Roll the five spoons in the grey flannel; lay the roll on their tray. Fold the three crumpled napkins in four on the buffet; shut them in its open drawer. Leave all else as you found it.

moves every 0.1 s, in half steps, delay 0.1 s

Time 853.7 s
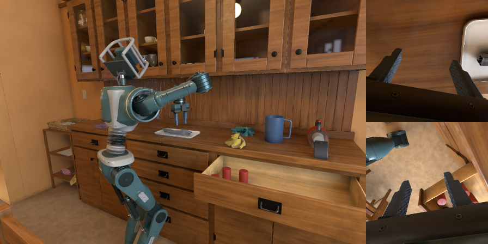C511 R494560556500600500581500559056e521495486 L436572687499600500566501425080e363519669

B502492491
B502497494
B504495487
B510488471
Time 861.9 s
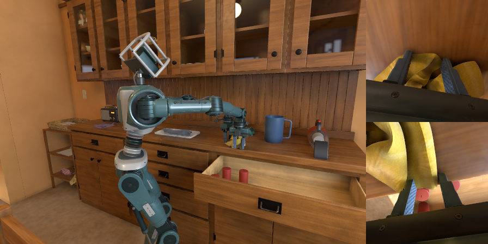C511 R582597543500600500586500448039e535524488 L573597580500600500570500572049e505529611

L502508501
R501508498498500499494 L502508501500500500494
hold
R503506499 L499506502
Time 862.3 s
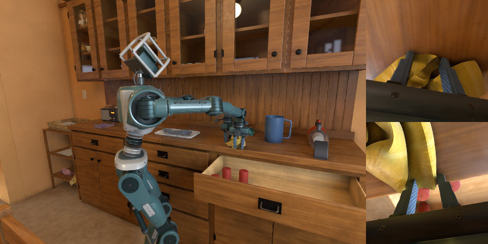C511 R582597543500600500586500448033e535524488 L573597580500600500570500572043e505529611

hold
R503508499500500500496 L501506503502500501494
hold
R501506498
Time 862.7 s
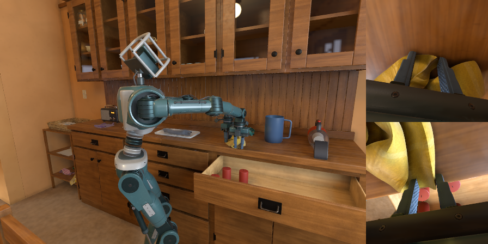C511 R582597543500600500586500448029e535524488 L573597580500600500570500571037e505529611

hold
R503506499498500499495 L500508500500500500494
R503508499
L501506503
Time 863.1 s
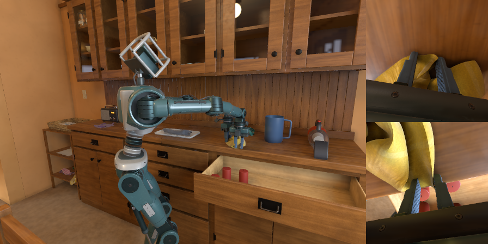C511 R582597543500600500586500448024e535524488 L573597580500600500570500571031e505529611

hold
R501506498500500500496 L502506501500500500494
hold
R503508499 L499508502
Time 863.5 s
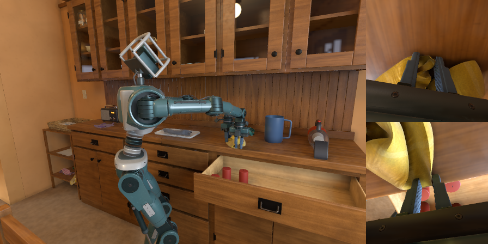C511 R582597543500600500586500449020e535524488 L573597580500600500570500571025e505529611

hold
R501506498498500499495 L500506500501498503494
hold
R503508499 L502508501500500500500
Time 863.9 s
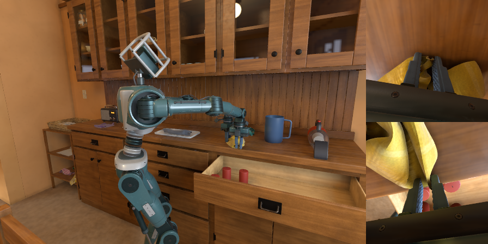C511 R582597543500600500586500449015e535524488 L573597580500600500570500572019e505529611

hold
R501508498500502500495 L499506502500500500494
hold
hold
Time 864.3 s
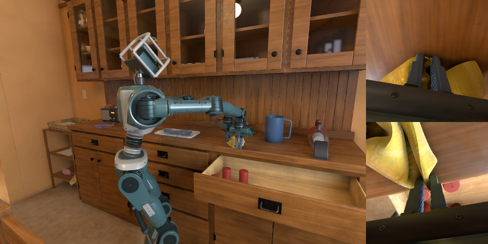C511 R582597543500600500585500448012e535524488 L573597580500600500570500572014e505529611

R501506498
R501506498498498499496 L502508501502500501495
hold
R503508499500500500500
L499506502
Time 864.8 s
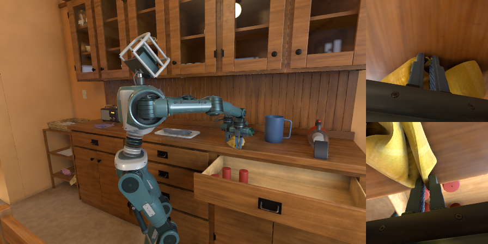C511 R582597543501600500586499448009e535523488 L573597580500600500570500572011e505529611

R501508498500500500497 L499506502500500500497
L502506501500500500497
L502506501499500502497
hold
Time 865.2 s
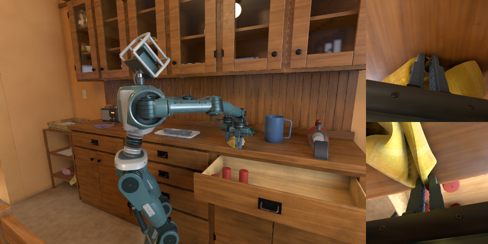C511 R582597543501600500586500448008e535523487 L573597580501600500570500572010e505529611

R501508498499500502497 L499508502500500500497
R501508498499500502504
R500508500500500500504
R500508500500500500504 L500506500
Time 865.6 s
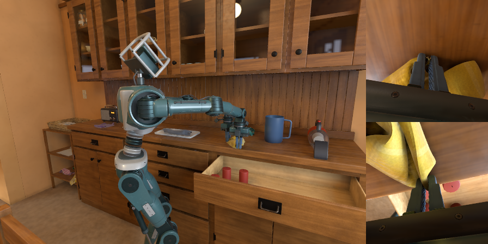C511 R582597543500600500586500448008e535524488 L573597580501600500570500572008e505530611

hold
hold
hold
hold
R501502498500502500490 L500502500501498503500
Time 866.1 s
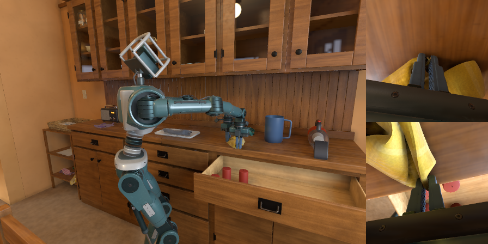C511 R582597543500600500585500448007e535523488 L573597580501600500570500572008e505530611

R499496497500504500500 L502494501501496503500
R499484497500508500500 L502482501500492500500
R496470498500514500500 L501470498500488500500
R491460496500520500500 L495462497500480500500
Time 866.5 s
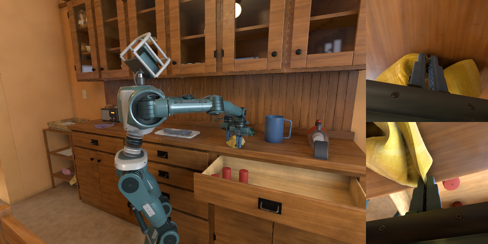C511 R582595543500600500583500444002e535522486 L573595581500600500566500575008e505529611

R487454494499526502500 L490456497500474500500
R485450495499530502500 L487450498500468500500
R483444494500534500500 L483446498499464502500
R478444491500532500500 L480442495500466500500
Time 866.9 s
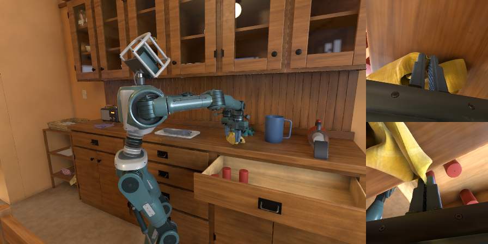C511 R579585542500600500570500429002e535516483 L571585580500600500549500587008e505524614

R474444489500530500500 L476442495500468500500e489466521
R470440489498530499500 L471440492500470500500e490462520
R464436486499532502500 L467438490499470502500e488466519
R463440488499530502500 L465440489499470502500e487468518
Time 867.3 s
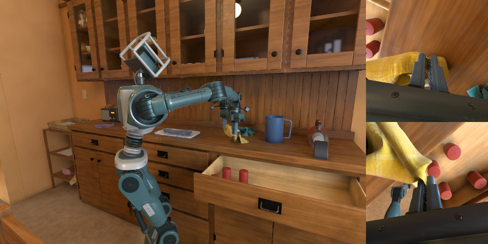C511 R573572539501600500551499414002e535506476 L565572578500600500527500596007e502517618

R468446488500526500500 L471444492500474500500
R473456491500522500500 L474456494500480500500
R479464494499518502500 L480466495500484500500
R487476495499512502500 L486478497499488502500
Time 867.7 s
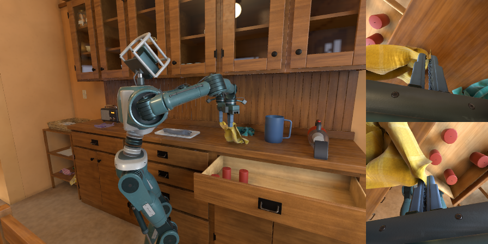C511 R566561537500600500534500406002e533498471 L559561577500600500509500600007e500511622

R492486498500506500500 L492486498499492502500
R496494498500502500500 L496494498
R498498499
L500500500
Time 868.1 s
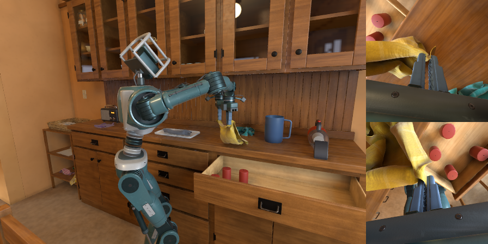C511 R565558537500600500530500405002e532496469 L557558576499600500504500600007e499509623

hold
hold
hold
hold
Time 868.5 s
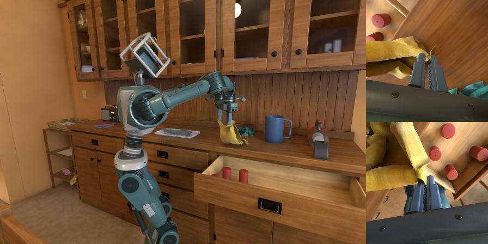C511 R564558537500600500530500405002e532496469 L557558576499600500504500600007e499509623

hold
hold
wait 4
R496496498500502500500 L496496498
R493492496 L492490498500498500500
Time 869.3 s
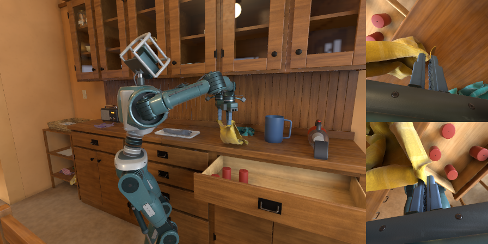C511 R565558537500600500530500405002e532496469 L557558576499600500504500600007e499509623

R485484495500502500500 L486482497500496500500
R478476491500504500500 L478478495500496500500
R472468488500506500500 L470470494500494500500
R466462487500506500500 L466462492500492500500
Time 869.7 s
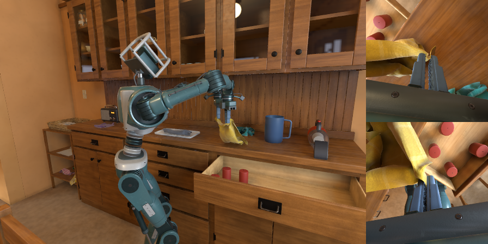C511 R562555535500600500528500404002e531494467 L554555576499600500502500600007e498508624

R461458485500508500500 L462458492500492500500
R459456484500508500500e483466476 L460456491500492500500
R457456483499508502500 L458456490500492500500
R457456483499508502500 L458454490500492500500
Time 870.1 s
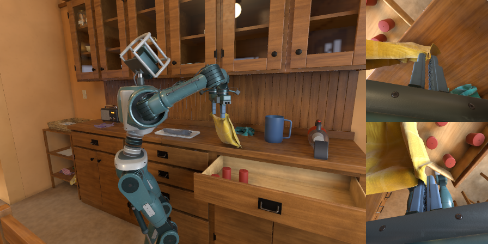C511 R554546532501600500523500403002e528488462 L546546574500600500496500600007e495503627

R459458484500506500500 L456458489500492500500
R456458485500506500500 L456458489500494500500e482472509
R453460483 L454460490500494500500
R453462483500504500500 L452462489
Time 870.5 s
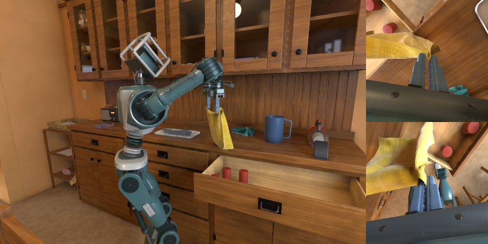C511 R544536529500600500518500402002e524482456 L537536572501600500490500600007e491498629

R453464483 L453464487499498502500e482472504
R453466483 L454464488499496502500e476460504
R454466486499502502500 L456466489e476462504
R513510505500500500500 L498500499500500500500
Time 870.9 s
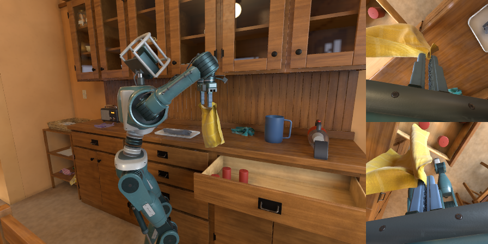C511 R534528525501600500517500401002e520478451 L529530570500600500488500599007e488494630

hold
hold
hold
hold
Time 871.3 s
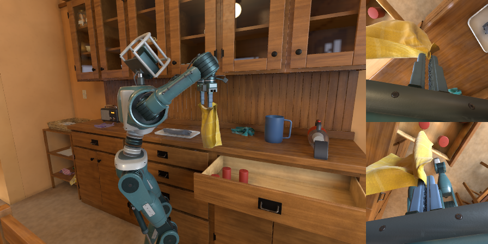C511 R535529526500600500517500401002e521479452 L528530570500600500488500599007e488494630

L500500500500500500500
Le506514501
hold
Le507516499
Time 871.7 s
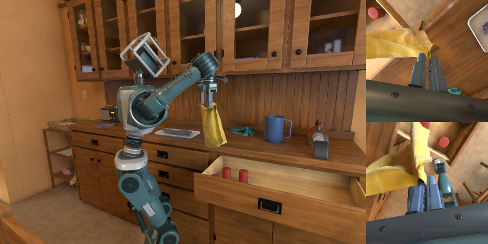C511 R535529526501600500517500401002e521478452 L528530570500600500488500599007e489494630

hold
hold
hold
hold
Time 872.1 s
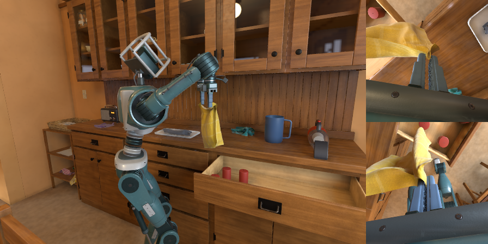C511 R535530526501600500517500401002e521479452 L528530570500600500488500599007e490496630

hold
hold
hold
hold
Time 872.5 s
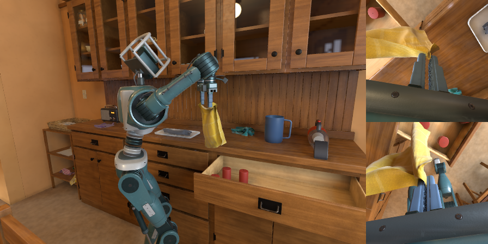C511 R535530526501600500517500401002e521479452 L528530570500600500488500599007e490496630

hold
hold
hold
hold
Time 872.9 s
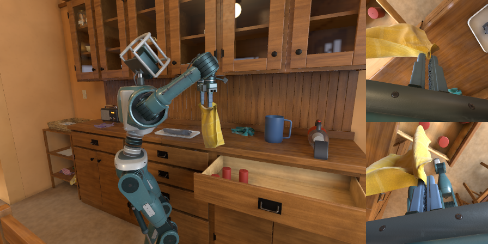C511 R535530526501600500517500401002e521479452 L528530570500600500488500599007e490496630

hold
hold
hold
hold
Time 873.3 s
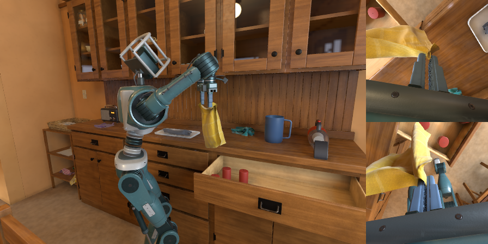C511 R535530526501600500517500401002e521479452 L528530570500600500488500599007e490496630

hold
hold
hold
hold
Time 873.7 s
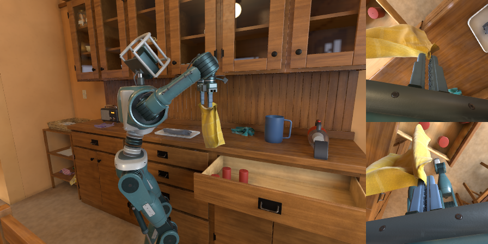C511 R535530526501600500517500401002e521479452 L528530570500600500488500599007e490496630

hold
hold
hold
hold
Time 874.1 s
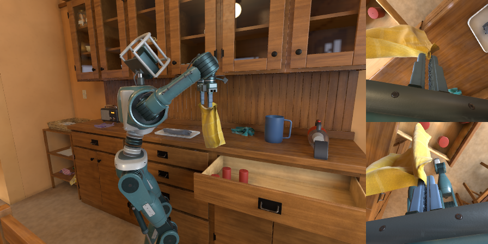C511 R535530526501600500517500401002e521479452 L528530570500600500488500599007e490496630

hold
hold
hold
hold
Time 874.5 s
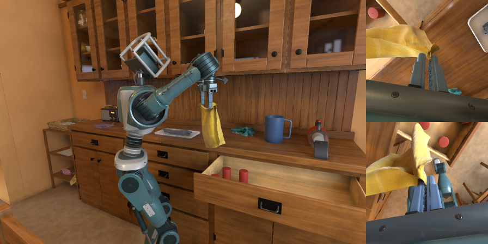C511 R535530526501600500517500401002e521479452 L528530570500600500488500599007e490496630

hold
hold
hold
hold
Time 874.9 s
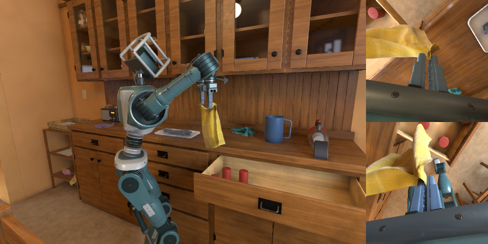C511 R535530526501600500517500401002e521479452 L528530570500600500488500599007e490496630

hold
hold
hold
hold
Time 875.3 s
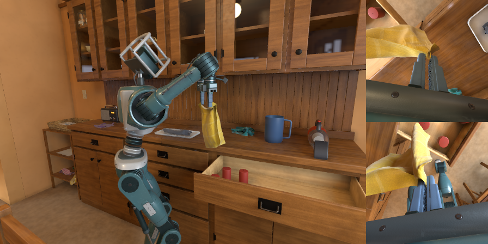C511 R535530526501600500517500401002e521479452 L528530570500600500488500599007e490496630

B499499500
B491494502
B479488505
B471483507
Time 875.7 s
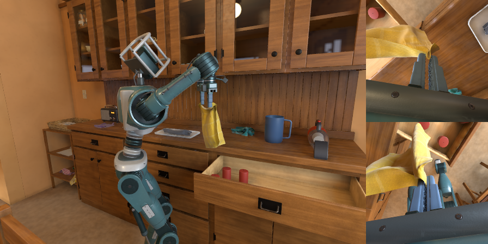C511 R535530525500600500517500401002e520479451 L528531569499600500488500599007e488496629

B473484506
B485491503
hold
hold
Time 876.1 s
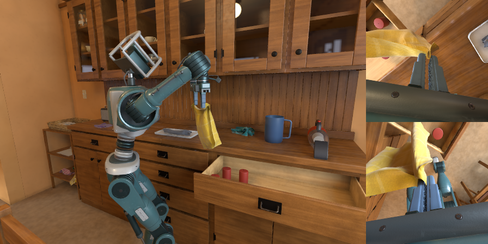C511 R525529518501600501518500402002e512479444 L517530561500600501486499599007e478496622

hold
hold
hold
hold
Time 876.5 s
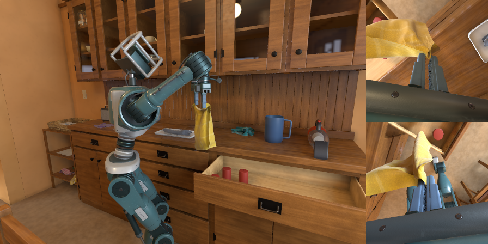C511 R526530519501600500518500402002e513479445 L518530562500600500486500599007e478496622

hold
hold
hold
hold
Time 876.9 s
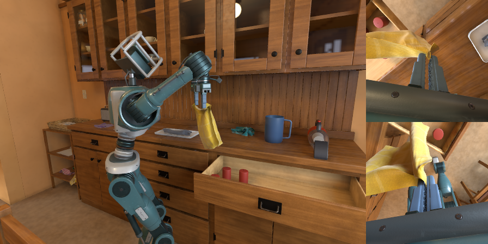C511 R526530519501600500518500402002e513479445 L518530562500600500486500599007e478496622

hold
hold
hold
hold
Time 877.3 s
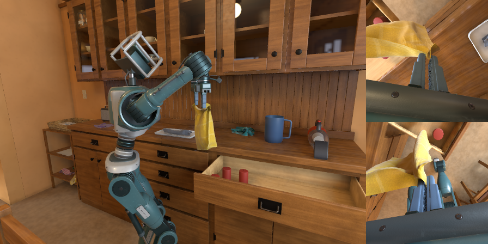C511 R526530519501600500518500402002e513479445 L518530562500600500486500599007e478496622

hold
hold
hold
hold
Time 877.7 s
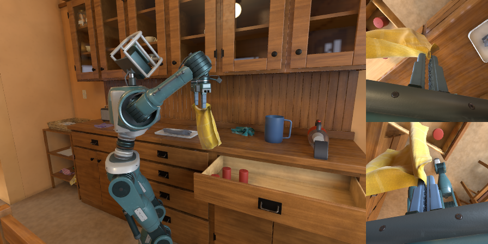C511 R526530519501600500518500402002e513479445 L518530562500600500486500599007e478496622

hold
hold
hold
hold
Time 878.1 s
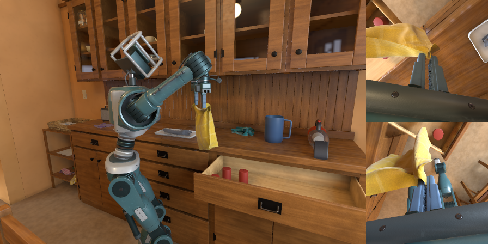C511 R526530519501600500518500402002e513479445 L518530562500600500486500599007e478496622

hold
hold
hold
hold
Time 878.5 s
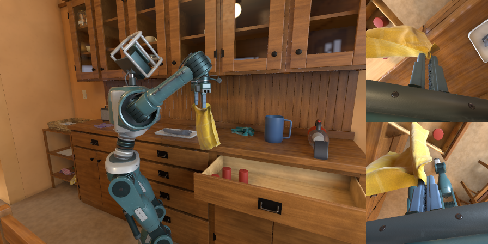C511 R526530519501600500518500402002e513479445 L518530562500600500486500599007e478496622

hold
hold
hold
R496496498 L496496500
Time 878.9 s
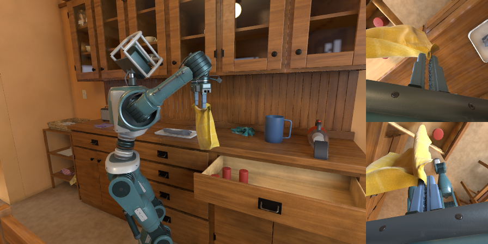C511 R526530519501600500518500402002e513479445 L518530562500600500486500599007e478496622

R490492497 L492492498e490484502
R482486495 L484484496500498500500e481466502
R476480495500502500500 L475476496e477460502
R470474494 L469472495500498500500e476464504
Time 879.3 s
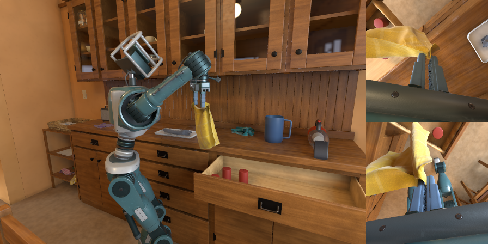C511 R524528518501600500518500402002e512478444 L516529562500600500486500599007e476493622

R466470492499502502500 L467470495500498500500e479470503
R468472493 L470472494498498499500
R474476494 L476476495
R482484495 L483482498500498500500
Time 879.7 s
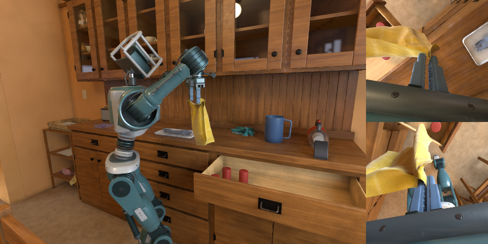C511 R517522517500600500517500401002e509475442 L510522561500600500484500599007e472486623

R488490496 L487488498
hold
L500498500499500502495
R500500500 L500500500
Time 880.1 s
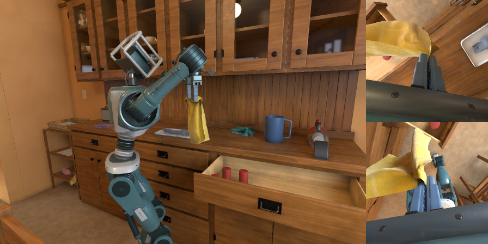C511 R514520516500600500517500401002e508473442 L507520561500600500483500599003e471485623

hold
hold
hold
hold
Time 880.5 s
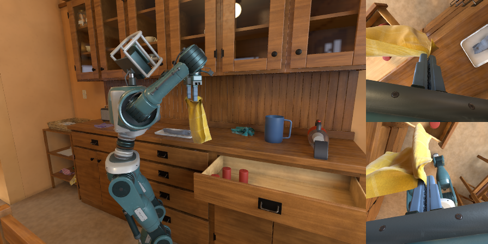C511 R514520516500600500517500401002e508473442 L507520561500600500483500599002e471485623

hold
hold
hold
hold
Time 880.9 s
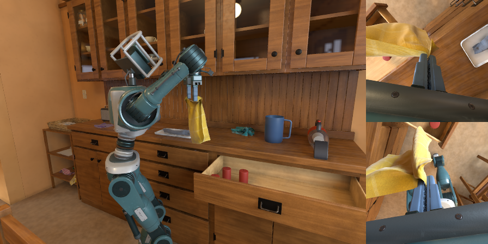C511 R514520516500600500517500401002e508473442 L507520561499600500483500599002e471485623

hold
hold
hold
hold
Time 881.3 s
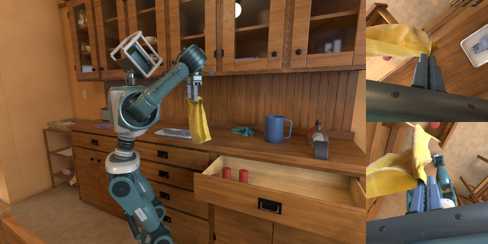C511 R514520516500600500517500401002e508473442 L507520561499600500483500599002e471485623

hold
hold
hold
hold
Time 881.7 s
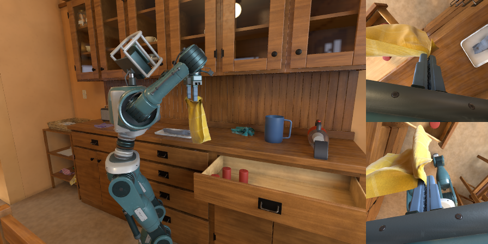C511 R514520516500600500517500401002e508473442 L507520561499600500483500599002e471485623

hold
hold
hold
hold
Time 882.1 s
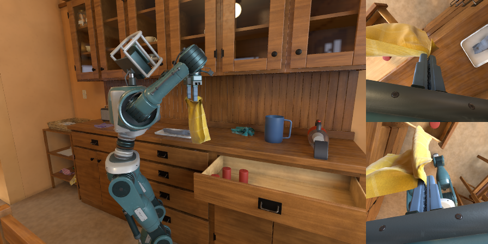C511 R514520516500600500517500401002e508473442 L507520561499600500483500599002e471485623

hold
hold
hold
hold
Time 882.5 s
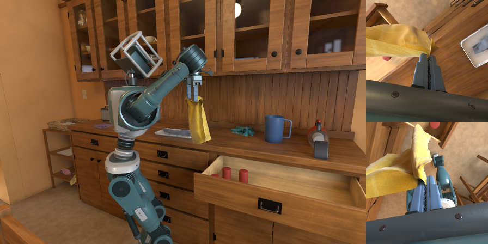C511 R514520516500600500517500401002e508473442 L507520561499600500483500599002e471485623

hold
hold
hold
hold
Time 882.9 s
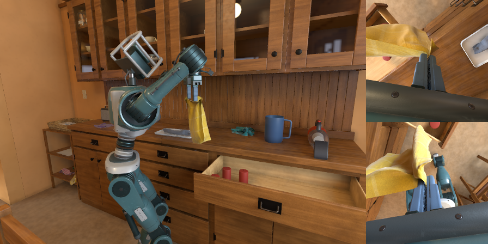C511 R514520516500600500517500401002e508473442 L507520561499600500483500599002e471485623

hold
B499502503
B497507514
B493515528
B489522541
